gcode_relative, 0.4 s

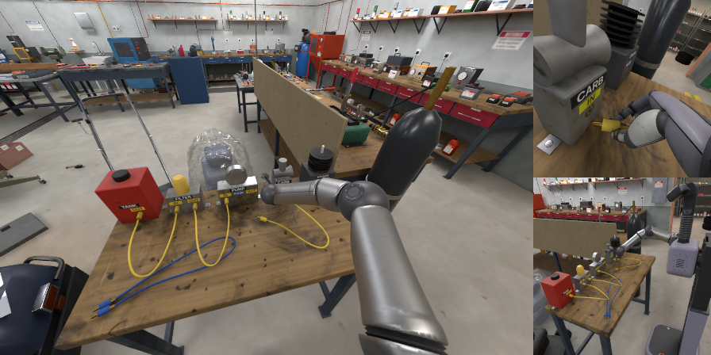R 645 -223 51, 53 0 -85, 0 -100 0, 2, tips 6 29 104, 14 51 106, 6 38 52, -8 36 47. Base. Camera 135 -20 615, 75 -17 -64, -22 -98 0

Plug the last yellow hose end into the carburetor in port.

G91 G1 X0.6 Y-0.3 Z3.5 A0.5 B-1.2 C-12.5 S0.0
